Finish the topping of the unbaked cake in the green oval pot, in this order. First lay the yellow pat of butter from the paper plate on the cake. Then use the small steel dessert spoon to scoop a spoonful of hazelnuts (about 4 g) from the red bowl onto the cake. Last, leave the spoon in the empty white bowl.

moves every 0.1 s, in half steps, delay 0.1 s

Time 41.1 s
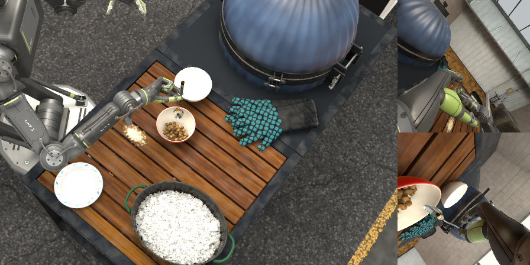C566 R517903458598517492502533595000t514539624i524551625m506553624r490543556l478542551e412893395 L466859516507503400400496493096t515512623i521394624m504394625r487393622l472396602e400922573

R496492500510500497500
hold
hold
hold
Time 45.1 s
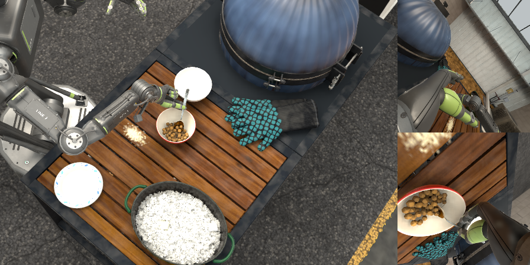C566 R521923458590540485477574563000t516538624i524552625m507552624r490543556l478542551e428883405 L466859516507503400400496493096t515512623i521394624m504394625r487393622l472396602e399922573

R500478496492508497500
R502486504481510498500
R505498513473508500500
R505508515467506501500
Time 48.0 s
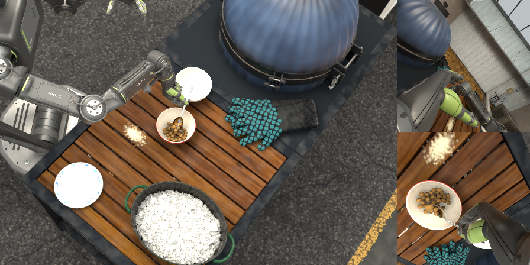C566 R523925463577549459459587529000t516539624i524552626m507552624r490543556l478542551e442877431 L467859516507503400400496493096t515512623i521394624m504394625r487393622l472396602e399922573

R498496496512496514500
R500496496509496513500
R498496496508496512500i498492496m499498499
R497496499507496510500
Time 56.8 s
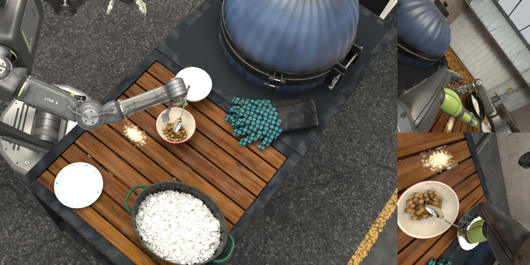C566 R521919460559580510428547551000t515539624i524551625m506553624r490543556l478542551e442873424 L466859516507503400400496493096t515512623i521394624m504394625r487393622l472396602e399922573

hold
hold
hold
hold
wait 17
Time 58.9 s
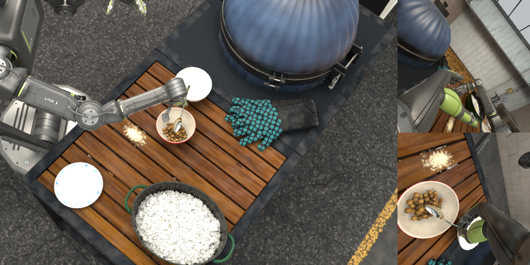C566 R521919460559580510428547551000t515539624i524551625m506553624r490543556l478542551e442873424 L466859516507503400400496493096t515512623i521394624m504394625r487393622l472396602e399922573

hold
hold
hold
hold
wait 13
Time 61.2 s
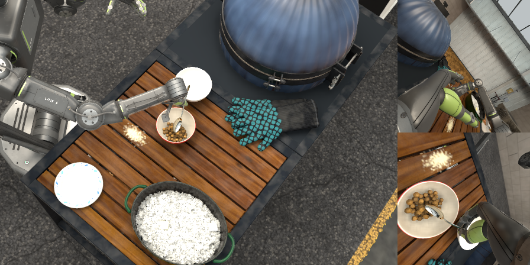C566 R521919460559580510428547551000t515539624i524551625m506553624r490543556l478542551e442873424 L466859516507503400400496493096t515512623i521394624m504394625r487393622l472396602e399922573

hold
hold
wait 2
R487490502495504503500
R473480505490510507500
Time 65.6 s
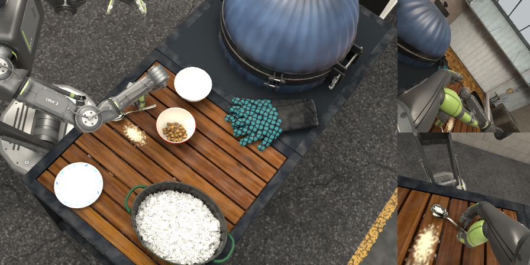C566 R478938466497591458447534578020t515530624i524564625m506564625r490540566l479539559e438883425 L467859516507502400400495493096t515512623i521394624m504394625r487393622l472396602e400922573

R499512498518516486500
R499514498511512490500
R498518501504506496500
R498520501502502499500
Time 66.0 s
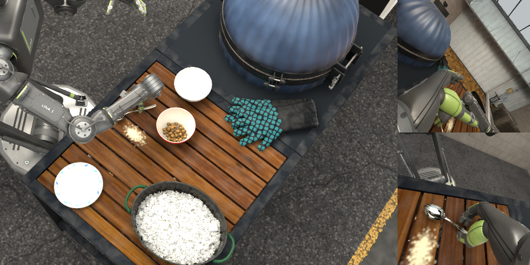C566 R478941466501595468460530587020t515530624i524564625m506564625r490540566l479539559e433887417 L466859516507503400400496493096t515512623i521394624m504394625r487393622l472396602e400922573

R498512501
Rm500501501
hold
Ri500502501
Rt500504500i500497500m500497501
R500506496
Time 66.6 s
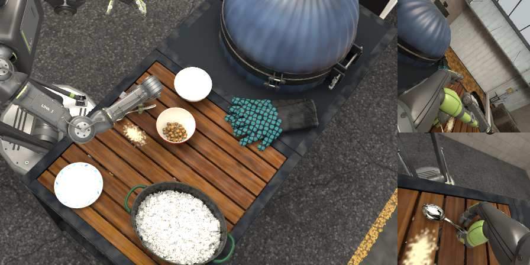C566 R478943466500595469460529587018t515529624i524563625m506563624r490540566l479539559e433888418 L466859516507503400400496493096t515512623i521394624m504394625r487393622l472396602e400922573

R501508493t500504500i500496500m500497501
R500508491t500504500i500497500m500497501
Ri500497501m500497501
R498508492t500499500i500497501m500497501
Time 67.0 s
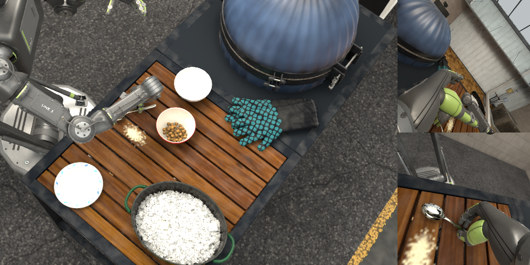C566 R479944466501595469460529587009t515534624i524558625m506557624r490540566l479539559e433888418 L466859516507502400400496493096t515512623i521394624m504394625r487393622l472396602e400922573

Ri500497501m500502501
Ri500496500
Rt500506499i500499500m500499500
Rt502518495i499496498m500494498r500500498l500501498
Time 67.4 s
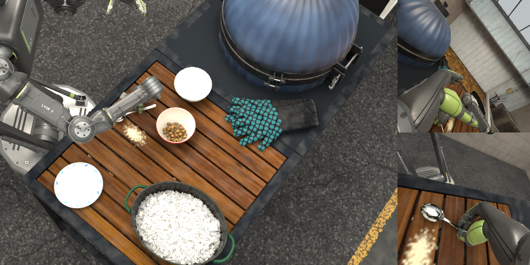C566 R479944466501595469460529587007t515532624i523553625m506555624r490540566l479539559e433888418 L466859516507502400400496493096t515512623i521394624m504394625r487393622l472396602e400922573

Rt503528489i498491495m500489495r500500497l500500497
Rt504529487i497489494m499489494l501500497
Rt503529487i497488494m499488494r500500497l501501498
Ri497489495r500500497l501501498
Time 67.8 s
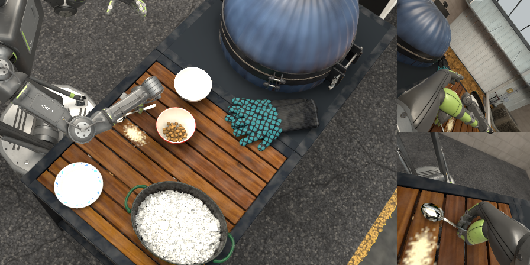C566 R479944466501595469460529587002t515536624i523552624m507553624r490540563l479539557e432888417 L467859516507503400400496493096t515512623i521394624m504394625r487393622l472396602e400922573

Rl500500498
Rt505531486i498487495m498487494r500500497l500500498
Rt505533484i498486494m497486493l500500498
Rt505534483r500501497l500501498
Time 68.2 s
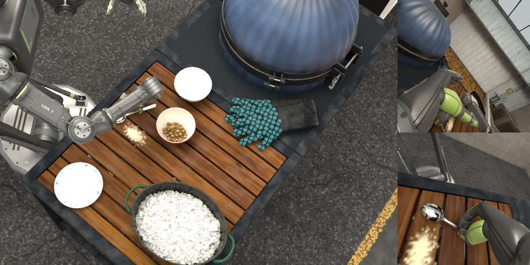C566 R479944465501595468460529587001t515536624i522551624m509553623r490540560l479540554e432888417 L466859516507503400400496493096t515512623i521394624m504394625r487393622l472396602e400922573

Ri496488494l500501498
Rr500501498
Rr500501498l500501499
Rt506534483l500501499
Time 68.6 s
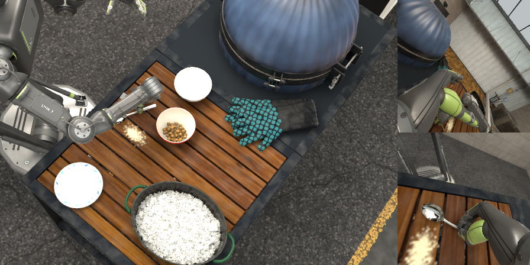C566 R479944465501595468460530587000t514536624i522550624m505552624r490541557l478541552e432888417 L466859516507503400400496493096t515512623i521394624m504394625r487393622l472396602e400922573

hold
R498502501t506532485i499489495m500488494r499502499
R497500499t506531486i500490496m500490495
R497496499t506530486i500491496
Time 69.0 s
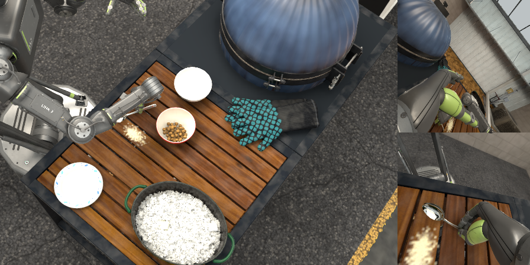C566 R479944465501595468460529587000t514537624i521550624m506551623r490542556l478542551e433888417 L466859516507503400400496493096t515512623i521394624m504394625r487393622l472396602e400922573

R497492499
R497488499t504528486i498492496
R497484499
R497480499t504528487m499493496
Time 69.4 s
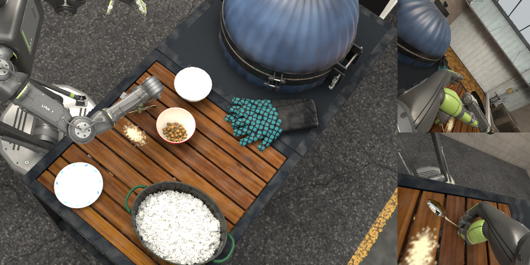C566 R479943465500595468460529587000t515537624i523550624m506550622r490543556l478542551e433888417 L467859516507503400400495493096t515512623i521394624m504394625r487393622l472396602e400922573

R498480501
R498488501
hold
Rt503527487m501494498
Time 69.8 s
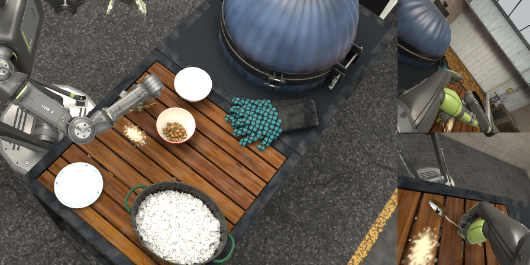C566 R479940465501595468460529587000t515538624i523551624m504550622r490543556l478542551e433887416 L466859516507503400400496493096t515512623i521394624m504394625r487393622l472396602e400922573

hold
R497494499t503525489m501495499
R499478498t502521491i498494497m500496498
R502462499503500496500t501518493i499495498m499497499
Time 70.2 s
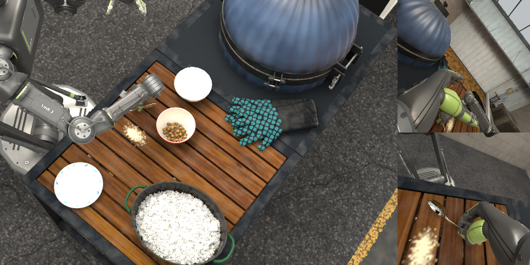C566 R478939465500595468460529587000t515538624i523551624m506550623r490543556l478542551e433886416 L467859516507503400400496493096t515512623i521394624m504394625r487393622l472396602e400922573

R511456499507500487500t501516493i499496498m499498499
R521456494512500476500t501514495i499496499m500499500
R531454491519498466500t501513495e482486455
R536452491519498459500t500512496
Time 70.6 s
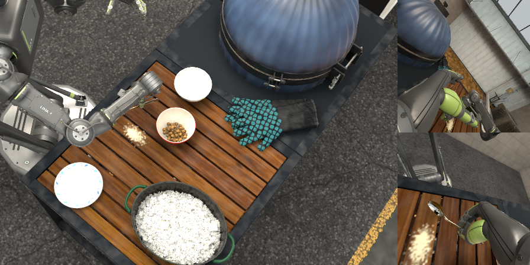C566 R482931465510596473463529588000t515538623i523552624m506551623r490543556l478542551e432884412 L467859516507503400400496493096t515512623i521394624m504394625r487393622l472396602e400922573

R539450489519498454500i499494498m500496499
R538452490519496452500
R540450491516496452500
R538452492514496453500
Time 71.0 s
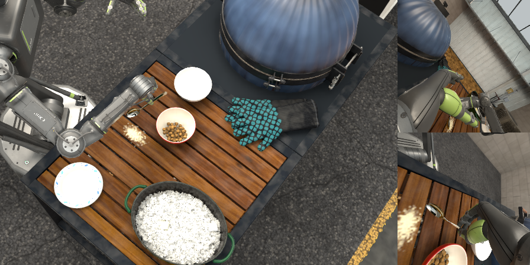C566 R492920463542590487470527591000t515538624i523552625m507552624r490543556l478542551e426883402 L466859516507503400400496493096t515512623i521394624m504394625r487393622l472396602e399922573

R538450492513496451500
R538452490510496450500
R538454490508496449500
R538460490508496449500
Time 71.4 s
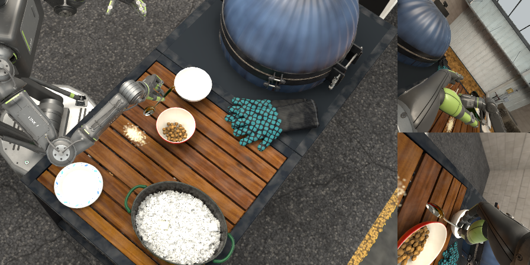C566 R502909461572569496478529593000t515538624i523552625m507552624r490543556l478542551e420884396 L466859516507503400400496493096t515512623i521394624m504394625r487393622l472396602e399922573

R536470491505496448500
R536482491503496449500
R530496494504496455500t501511496i499496498
R526506494502498463500
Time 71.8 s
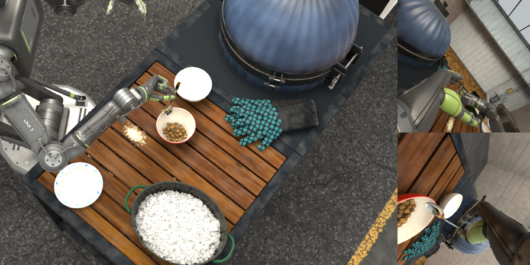C566 R511901459593536500487532594000t515538624i523551625m507552624r490543556l478542551e413888393 L466859516507503400400496493096t515512623i521394624m504394625r487393622l472396602e399922573

R518508495501500470500
R510504497501498479500t500511496i499496499
hold
R500498500499500498500
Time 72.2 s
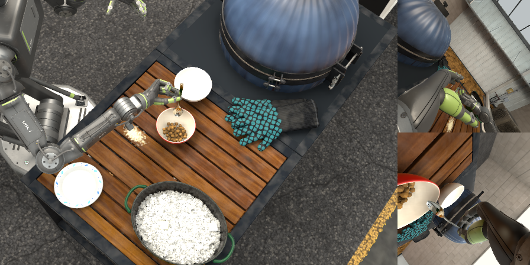C566 R516902457599514502493534594000t515538624i523552625m507552624r490543556l478542551e410892393 L467859516507503400400496493096t515512623i521394624m504394625r487393622l472396602e399922573

hold
hold
hold
hold
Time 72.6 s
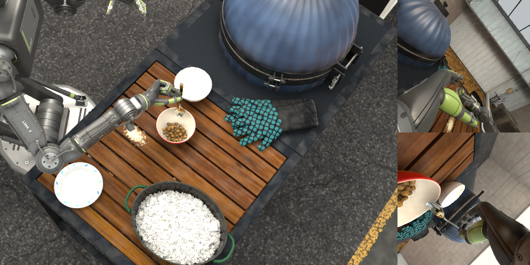C566 R516902457599514502494534594000t515538624i523552625m507552624r490543556l478542551e410892393 L466859516507503400400496493096t515512623i521394624m504394625r487393622l472396602e399922573

R497498504
hold
R499498503
hold
hold
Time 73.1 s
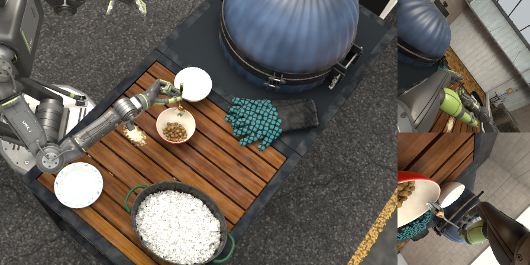C566 R516902458599514502494534594000t515538624i523552625m507552624r490543556l478542551e410892393 L466859516507503400400496493096t515512623i521394624m504394625r487393622l472396602e399922573

hold
R497502504505506497500
R499508507509512495500
R501514511515518495500
R501516511521522494500
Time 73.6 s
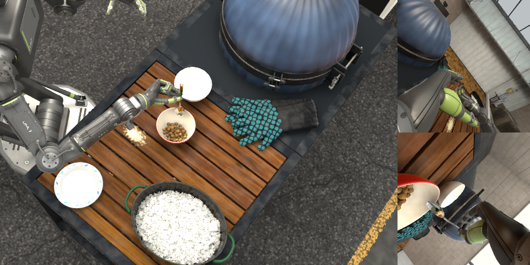C566 R516903458599512498498531595000t515538624i523552625m507552624r490543556l478542551e409896395 L466859516507503400400496493096t515512623i521394624m504394625r487393622l472396602e399922573

R501520506520522495500
R498522501515520495500
R496522493511512495500
R494522488m499495498
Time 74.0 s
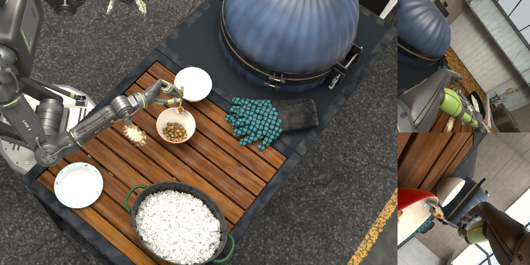C566 R517908459598510484514517598000t515538624i523551625m507552624r490543556l478542551e403909407 L466859516507503400400496493096t515512623i521394624m504394625r487393622l472396602e399922573

R496522488496500500500
R498520492488498504500
R501516497479494506500
R502516504471492510500
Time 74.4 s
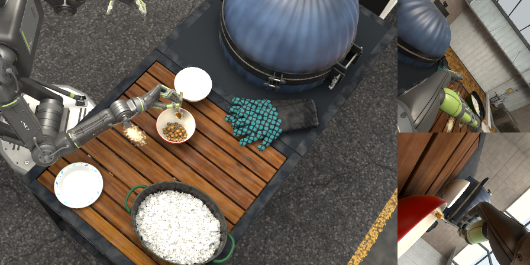C566 R516913456598509483515519597000t515538624i523551625m506552625r490543556l478542551e401910406 L466859516507503400400496493096t515512623i521394624m504394625r487393622l472396602e399922573

R505514509469490514500
R505512511469490514500
R505510511467492514500
R506510512467494514500
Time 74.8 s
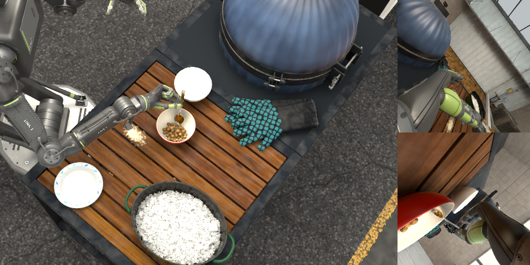C566 R518917458598515487506541591000t515538624i523551625m506551624r490543556l478542551e408903403 L467859516507503400400496493096t515512623i521394624m504394625r487393622l472396602e399922573

R506510512467496514500
R505512511468496516500
R506514508468496516500
R507514505470496515500
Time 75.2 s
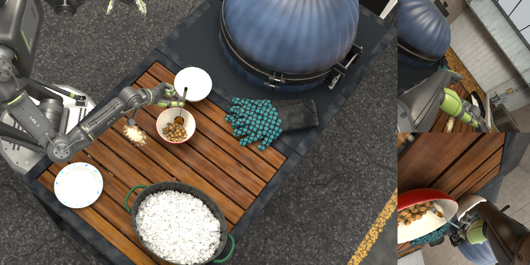C566 R519920461596523486497563578000t515538624i523552625m506551624r490543556l478542551e416898406 L466859516507503400400496493096t515512623i521394624m504394625r487393622l472396602e399922573

R504512498473498514500
R501506493477500512500
R499494489
R498480487499502503500
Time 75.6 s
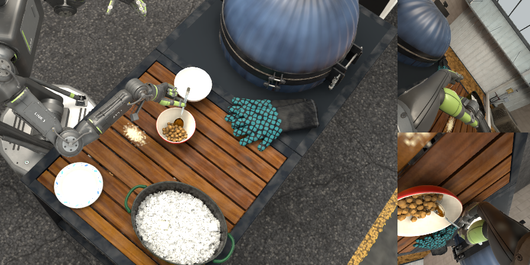C566 R520923460594530482488577563000t515538624i523552625m506551624r490543556l478542551e423894409 L467859516507503400400495493096t515512623i521394624m504394625r487393622l472396602e399922573

R499470489500504500500
R499468494496506500500
R501482502487504502500
R505496509477504503500t499511497i499494498e523498531
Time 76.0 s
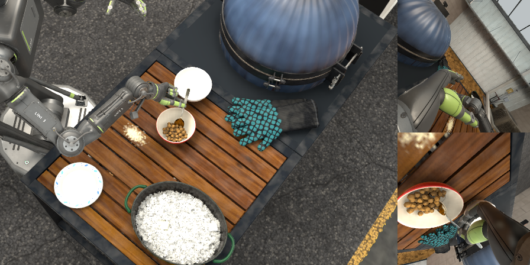C566 R520919458593530479489578562000t516538624i523553625m506550624r490543556l478542551e424892408 L466859516507503400400496493096t515512623i521394624m504394625r487393622l472396602e399922573

R505508513469506505500
R505512515467506506500
R505512515465506506500
R505514513465506506500
